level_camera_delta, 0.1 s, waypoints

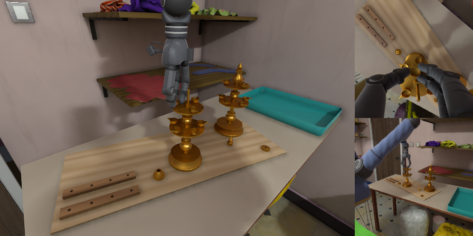R -3 220 515, 0 100 0, 35 0 94, 17, tips 0 -20 176, 15 19 178, -15 19 178. Camera 478, 1 49 87, 100 -2 0

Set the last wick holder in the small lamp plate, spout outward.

R499502497500489500485t500504499i500496499m500498499
